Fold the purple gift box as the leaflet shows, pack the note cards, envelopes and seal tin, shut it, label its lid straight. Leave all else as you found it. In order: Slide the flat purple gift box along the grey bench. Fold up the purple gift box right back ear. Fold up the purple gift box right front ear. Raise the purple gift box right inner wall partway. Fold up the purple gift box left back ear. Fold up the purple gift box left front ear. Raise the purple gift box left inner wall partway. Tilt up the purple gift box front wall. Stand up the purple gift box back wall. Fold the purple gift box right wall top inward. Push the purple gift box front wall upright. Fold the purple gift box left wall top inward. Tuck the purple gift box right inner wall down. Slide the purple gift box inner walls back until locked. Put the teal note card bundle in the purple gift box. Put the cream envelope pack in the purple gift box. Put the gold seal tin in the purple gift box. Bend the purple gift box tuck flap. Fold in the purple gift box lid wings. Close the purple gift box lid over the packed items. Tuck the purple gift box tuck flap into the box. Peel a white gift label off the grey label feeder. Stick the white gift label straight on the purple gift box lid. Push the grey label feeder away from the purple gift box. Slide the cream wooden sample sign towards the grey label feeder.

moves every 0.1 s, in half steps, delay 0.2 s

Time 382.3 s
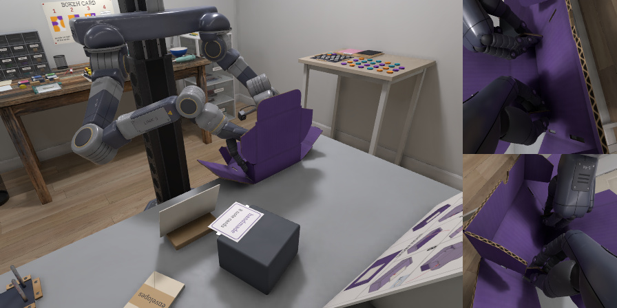C530 R505610423520590462590499544000t515541624i524553625m504552625r490543556l478542551e401590429 L536613443559576473539502592000t517457622i523443624m507445624r490457556l478458551e534605548

Rt503521491i497491496m499490495 L498502501501500502500
R497504499498498501500t501507498i499497499m500496499 L500504500
R497502497498496501500t500499500i500501500m503501500
R495502498500496500500t500498500i501502500m501502500 L500506500
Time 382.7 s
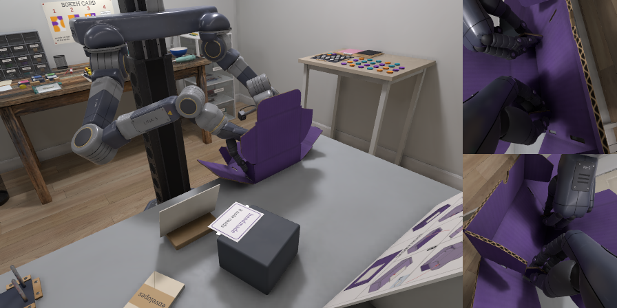C530 R505610423520590462590499544000t515541624i524553625m502553625r490543556l478542551e401590429 L535613443559576473539502592000t517457622i523443624m506446624r490457556l478458551e534605547

R495502498500494500500t500497500i500503500m501503500 L500508500
R497500497500494500500t500497500i500504500m501504500
R497494499500494500500t500496500i500504500m501504500r500499502l500499501
R498474501t500489500i500511500m500511500r500500504l501498504
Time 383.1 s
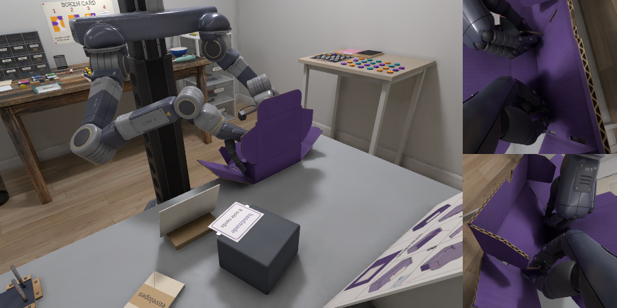C530 R504610422522590462588499548003t516538624i524556625m506556626r490543556l478542551e400590429 L535613443559576473539502592000t516457622i523444624m506446624r490457556l478458551e534605547

R497452503t500490500i500510500m500510500r500499505l500499503
R499440507r500499503l501498505
R497438508503500501500t500498500i499501500m500501500r500497504l500500503
R497450510513506499500t500492500i499508500m500508500r500498504l500500503
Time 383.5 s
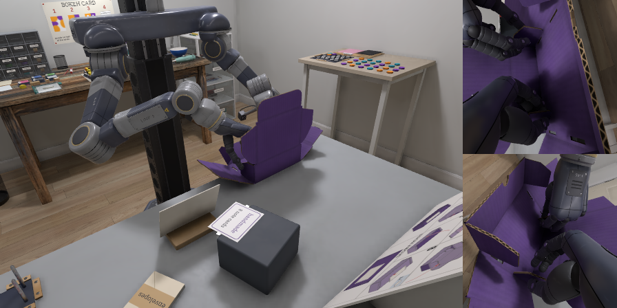C530 R504605422522590462587499550021t515529625i524565625m506565626r490543560l478541554e401588427 L535613443559576473539502592000t516457622i523444624m506446624r490457556l478458551e534605547

R496464512523512499500t500484500i500516500m500516500r500499504l500500502e506486493
R497472514530516499500t500477500i500523500m500523500e503492497
R495474515533518497500t500481500i500518500m500518500r500500502e502498499
R494476517533518497500l501500501
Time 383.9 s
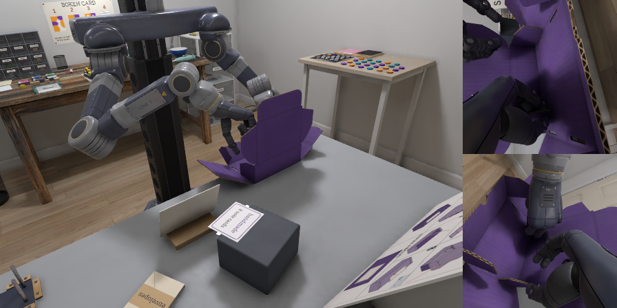C530 R503593425521594472590493544046t515517625i524578626m506578626r490540565l478540558e403582425 L535613443559576473539503592000t516457622i523444624m505446624r490457556l478458551e534605547

R494478517534518499500
R496478517534518499500
R496480517530516499500l500499501
R496486510519510499500
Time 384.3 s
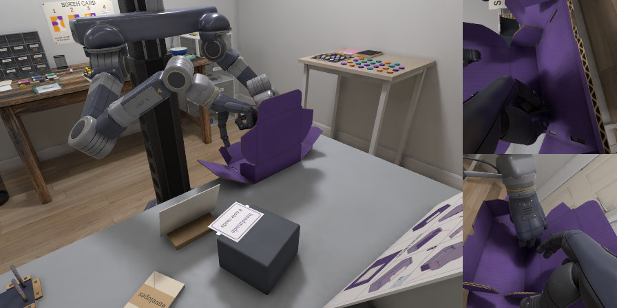C530 R502589429520598491594483530075t515502625i524592626m506592626r490540566l479540559e403583425 L535613443559576473539503592000t516457622i523444624m505446624r490457556l478458551e534605547

hold
hold
hold
R501500502
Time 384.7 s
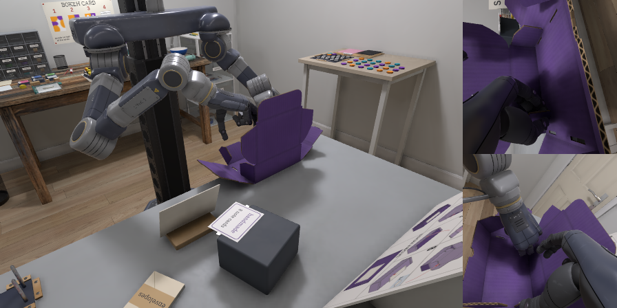C530 R502586431520598505596479520076t515501625i524592626m506592626r490540566l479539560e403584425 L535613443559576473539503592000t516457622i523444624m505446624r490457556l478458551e534605547

hold
R502500504
hold
hold
R500500500
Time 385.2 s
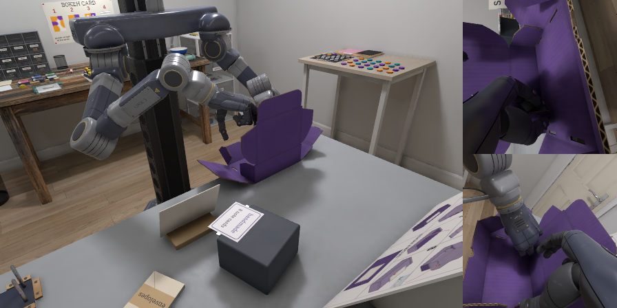C530 R502586432520598504596479520076t515501625i524592626m506592626r490540566l479539560e404584425 L535613443559576473539503592000t516457622i523444624m505446624r490457556l478458551e534605547

Lt500479490i499507498m500513493
R495502498500502500500t500503500i500498500m500498500 Lt500476488i499508498m499514492
R471506486504514500500t500507500i500497500m500496499r500500499l500500499 Lt501474486i498509497m498515491
R443510471510528503500t500502500i500498500m500498500r500501500l501500500 L499508503m496514492
R431510463512536504500t500509500i500495500m500495499r500500499l500500499
R429510464512536504500t500498500i501500500m500501500r500500501l500500501e441520515
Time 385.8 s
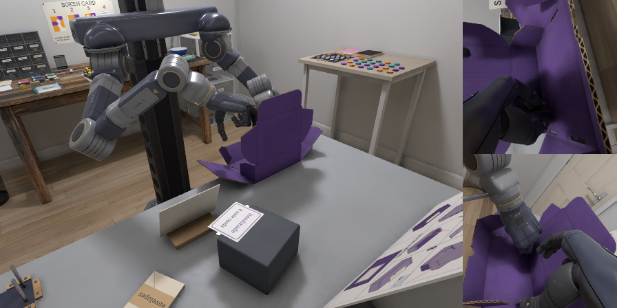C530 R500587430520598505597479516071t515504625i524590626m506590626r490540566l479539560e401586426 L536613443559576473539503592000t517457622i523444624m509446624r490457556l478458551e534605547

R430512466512534504500i500501500m500501500e442518517 Lm498515491
R431512463513534505500e447518519
R431512463513536505500e453518521
R432512465512536504500r500500499e456518524
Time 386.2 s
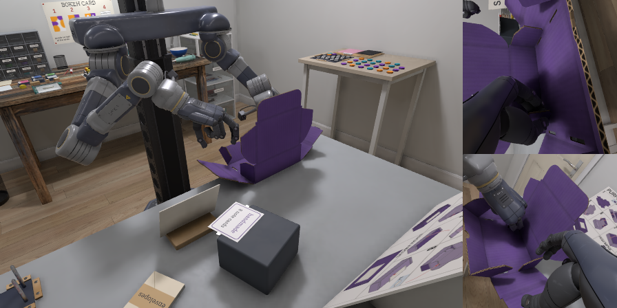C530 R484589422520598508597481487068t515506625i524589626m506589625r490540566l478539560e388591430 L535613443559576473539502592000t516456622i522444624m506446624r490457556l478458551e534605547

R438516469512534504500e460518525
R446524472511532506500 L501508502
R459542480508522503500 L501510502
R474558489503510501500 L501514502
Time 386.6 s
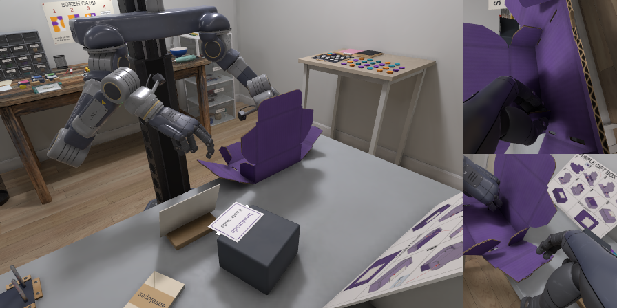C530 R470592415520597513591486460070t515504625i524590626m506589625r490540566l478539560e378595435 L535613443559576473539502592000t515456622i522444624m505446624r490457556l478458551e534605547

R493564499500506500500 L501520502
R508560510499510498500t500498500i500502500m500502500 L501522502
R525536524498516494500 L501524502t504475487i500511495m501513493
R534506536496524491500t500497500i500503500m500503500
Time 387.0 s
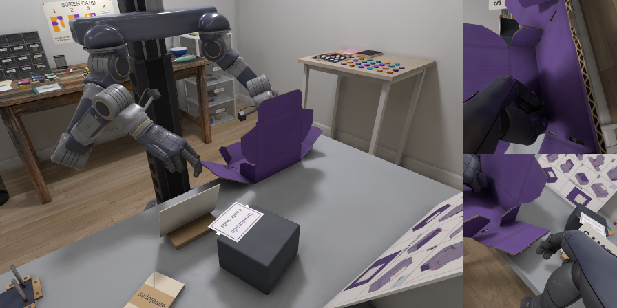C530 R464605412521597514585489448071t515504625i524590626m506589625r490540566l478539560e375606447 L535613443559576472539503592000t515457622i521444624m504446624r490457556l478458551e533606548

R535486540495524487500e515522522
R531478539493518488500t500498500i500502500m500502500 L502526504
R529476540493516488500i500502500 L500526504
R529480540493516488500t500498500i500503500m500502500
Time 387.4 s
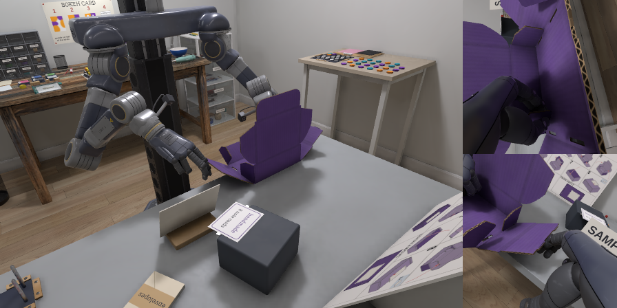C530 R470607418529595508576482437076t515501625i523592626m506592625r490540566l478539560e377611452 L535613442560575471539504592000t517457622i523444623m509446624r490457556l478458551e533606548

R528490538494516490500
R530500535494518491500t500497500i501503500m500503500
R530504535494520491500t500498500
R530504535493520494500t500498500i501502500m500502500
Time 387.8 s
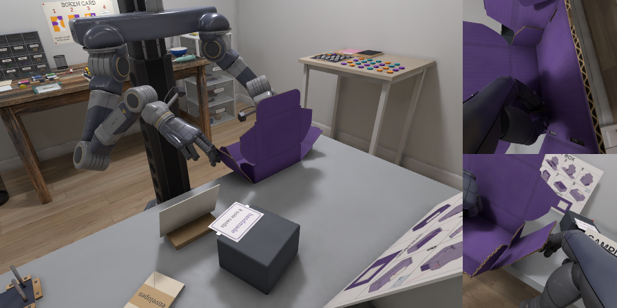C530 R476603426538592499565472429081t515499625i523596626m506594625r490540566l478539560e382615456 L535613442560575471539504592000t517457622i523444623m509446624r490457556l478458551e533606548

R531504535493520494500
R531506533493520494500
R525504529497522497500e532502500
R519502520497524499500t500499500i501499500m500501500e534494484
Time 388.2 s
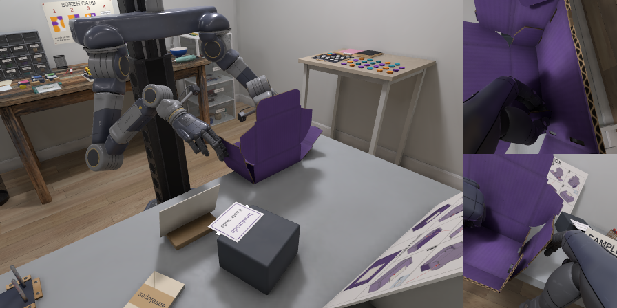C530 R484604434543590487550465421086t515497625i524599625m506596625r490540566l478539560e391620463 L535613442560575471539504592000t517457622i523444623m509446624r490457556l478458551e533606548

R517502515498524501500
R514502514501524502500t500498500i501499500m500503500
R516502513501524502500
R515502511499522503500t501500500i501497501m499500500
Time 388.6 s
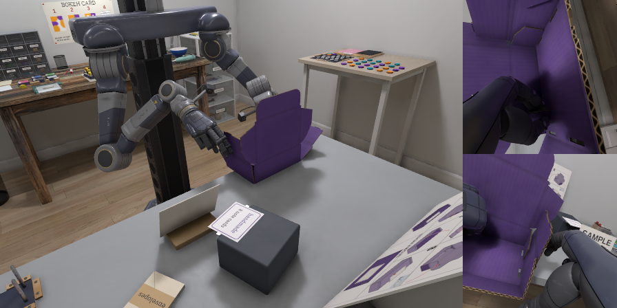C530 R487604438541589478534463414088t515496625i523601625m506597625r490540566l478539560e399619459 L535613442560575471539504592000t517457622i523444623m509446624r490457556l478458551e533606548

R513500505497514503500t500508501i500493501m500495500l500500499
R511498500496506502500t500517502i500489502m500490500r500500497l501500497
R509496496496502502500t501527501i500484502m500486499
R509496496494500502500t502534499i500481502m500485499r500500497
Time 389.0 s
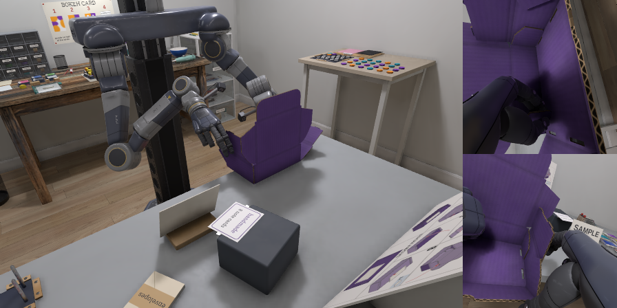C530 R490604439537589472522463410088t515496625i523601625m506598625r490540566l478539560e406617457 L535613442560575471539504592000t517457622i523444623m509446624r490457556l478458551e533606548

R509496496494498502500r500500497l501500497
R509496496494496502500t501524494i501480499m500489498r500500497
R512496497494496502500t501525490i501470496m500481496r500500497
R512496497494496502500t501518493i501476498m500485498l500500498
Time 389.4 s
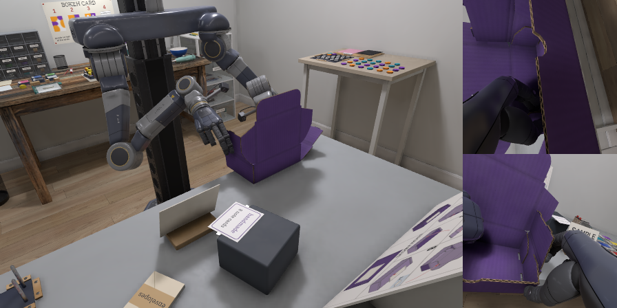C530 R491603438536588468520459411046t516524626i521590626m506580624r490540562l479539556e408616456 L535613442560575471539504592000t517457622i523444623m509446624r490457556l478458551e533606548

R511496495494496502500t501504497i501487498m500496500r499500500l500501500 L499526503505500502500
R512496497492496501500t500492501i501494499m500507502r500500502l500500502
R514496497492496501500t500479502i502505500m500518503r500501505l499501504
R514496497494496500500t500486502i503500500m500509502
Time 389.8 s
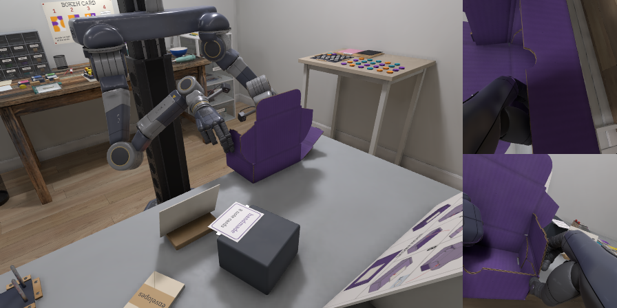C530 R492602437536587465521457412024t515532622i521578626m506565622r490540560l479539554e409615455 L536613442560575472539504592000t517457622i523444623m509446624r490457556l478458551e533606548

R514496497491496499500t500484501i503505500m500508501r500501503l500500503
R514496497491496499500t501494500i503501500m500500501r500500502
R513498495491494499500i503501500
R513498495491494499500i503498500m500498500
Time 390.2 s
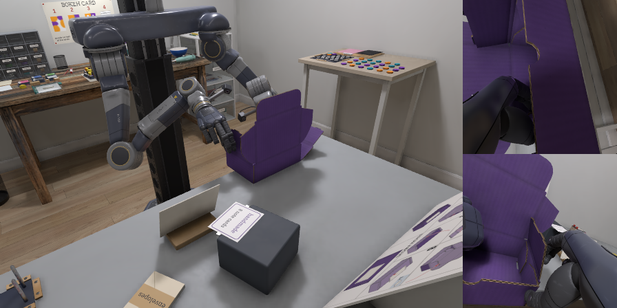C530 R493601436536584460521451415054t513511624i521580625m506579625r490541565l478540559e409615454 L536613442560575472539504592000t517457622i523444623m509446624r490457556l478458551e533606548

R514498497491490504500t503517500i502495500m500495499r500500499l500500499
R514500498491482510500t504531496i501488499m500489497r500500497l500500497e489492483
R515502500492474516500t505541491i500483497m500486495l501500497
R515502500491470521500t505529494i500484497m500492497r500500497
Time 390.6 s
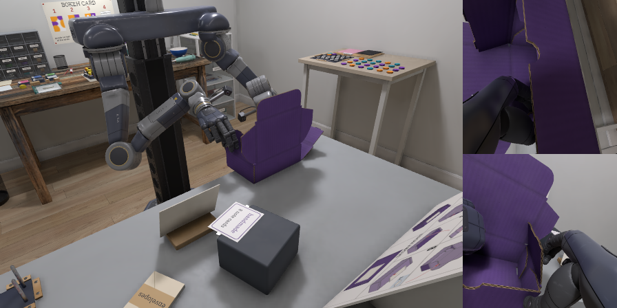C530 R495600435538582457524447419056t512508624i522580625m506578625r490540566l479539559e408615454 L536613442560575472539504592000t517457622i523444623m509446624r490457556l478458551e533606548

R513502501492468523500t503516497i500486498m500494500r500500497l501501498
R513502499492468523500t503504500i501492499m500499502l500500498
R513504499496470523500t503500501i501498501m500501502r499500497l500500498 L497522503
R513506499500472526500t504497501i501502501m500504502l500500498e500472463 L497520503
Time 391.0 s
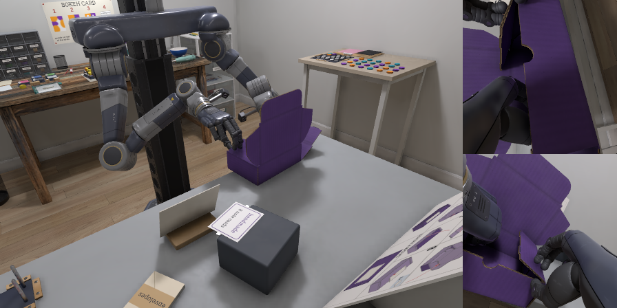C530 R497600436535584459546447429021t512531622i522569624m506565622r491540562l479540556e405613450 L536613442560575471539504592000t517457622i523444624m509446624r490457556l478458551e533606548

R513508499501474528500t504499501r500501498e506468461 L497516503
R510510498500476526500t503499501m500503501l500501499 L497514503
R506508500500484517500t501499500i501502500r500502500
Rt501499500m500502500l500500501
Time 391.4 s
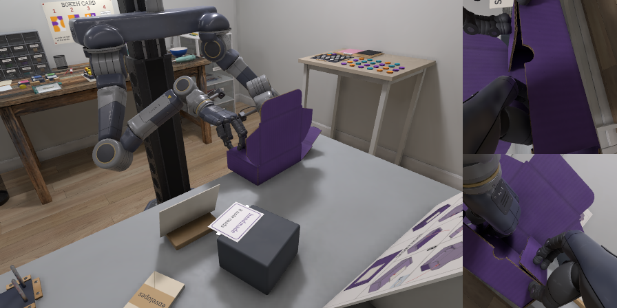C530 R499601436526590464570457443027t514526623i523569625m506568624r490540559l479540553e405606442 L536613442560575472539503592000t517457622i523443624m509446624r490457556l478458551e534606548

Rt501499500r500500502l500500502 L497514503
Ri500500501m500500501r500499503l500499503
R501504497502498504500m500500501r500500502l500500502
R501506493505492511500t500499500i500501500m500502501r500500502
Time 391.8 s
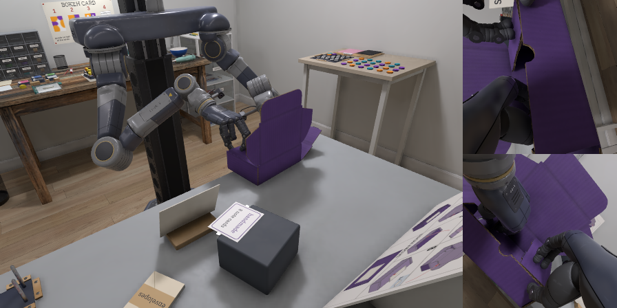C530 R499602437523591465575460447031t515524624i524571624m506569624r490541560l478540554e405605441 L536613442560575472539503592000t517457622i523443624m509446624r490457556l478458551e534606548

R502510488508486519500t500496500i500504500m500505501r500499503l500500502
R503512486509482522500t500494500i500505500m500507501r500498503
R503514486510482524500r500499503 L497514503
R502514488512486523500m501508502l500500502
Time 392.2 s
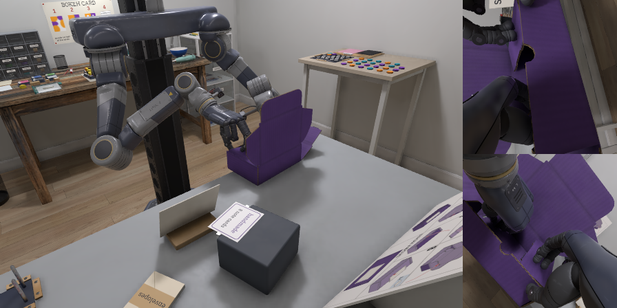C530 R499602436518594470582469451034t515522624i524573625m506569623r490540563l478540557e406601437 L536613443560575472539503592000t517457622i523443624m509446624r490457556l478458551e534606548

R500512494512488523500t499498501m501507503
R498512496512490523500t499499501r500500501l501499502
R498510496509492522500t500500501
R498506496506494515500t500501500
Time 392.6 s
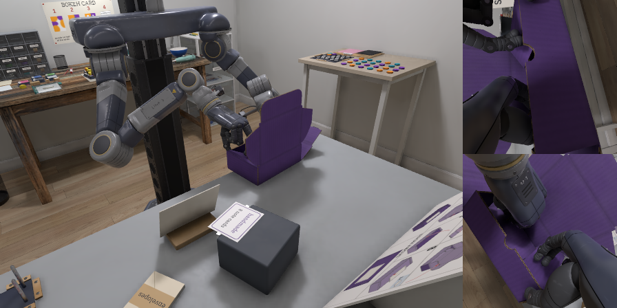C530 R500604435507597477589484458043t515518624i524575625m507575624r490540565l478540559e409597435 L536613443559575472539503592000t517457622i523443624m509446624r490457556l478458551e534606548

hold
Rt499504499m499499500
Rt500511499i500496500m499495499r500501499l500500499
Rt500517497i499493499m499492498r500500498l500500498
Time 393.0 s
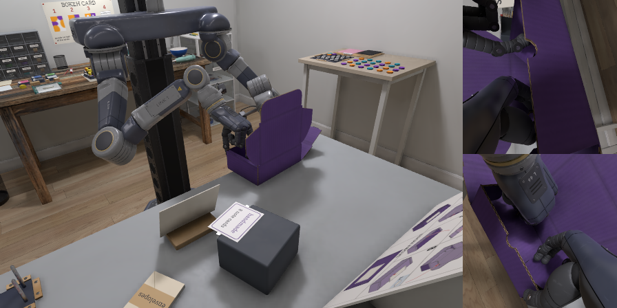C530 R500605436498598481592495462047t516515625i524575625m507579626r490540566l479539560e412594433 L536613443559575472539503592000t517457622i523443624m509446624r490457556l478458551e534606548

R496502495500496500500t500514498i500495499m500493498
R493502494500492500500t500506499i500501500m500497499r499500500l500500499
R491502495502490499500t500494500i501510501m500504500r500500501l500500501
R491502493503490501500t499496501i500506501m500500501r500500502e481498495
